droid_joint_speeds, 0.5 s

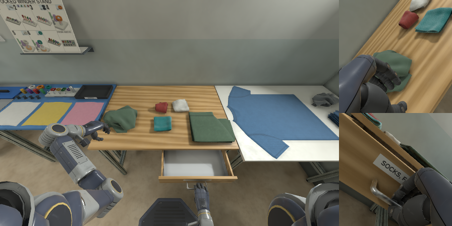R joints 14 -32 -7 53 -9 51 -1, 250 -158 28, 58 -1 -82, 82 1 58, 0, tips 14 41 123, 18 52 125, 4 52 124, -13 56 121, -29 54 109. L joints 18 21 28 94 30 -95 -64, 461 366 294, 8 -4 -100, -90 42 -9, 30, tips 14 -25 124, 21 -69 125, 4 -69 125, -13 -70 122, -28 -72 109. Torso joints 688. Base. Head 0 49. Camera 111 1 887, 66 0 -75, 0 -100 0

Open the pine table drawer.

[-0.03, -0.07, 0.04, -0.04, 0.00, 0.11, 0.00, 1.00, 0.000, 0.000, 0.000, 0.000, 0.000, 0.000, 0.000, 0.000, 0.000, 0.000, 0.000, 0.000, 0.000, 0.000, 0.000, 0.00, 0.00, 0.00, 0.00, 0.00, 0.00, 0.00, 0.69, 0.000, 0.000, 0.000, 0.000, 0.000, 0.000, 0.000, 0.000, 0.000, 0.000, 0.000, 0.000, 0.000, 0.000, 0.000, 0.000, 0.000, 0.000, 0.000, 0.00, 0.00]
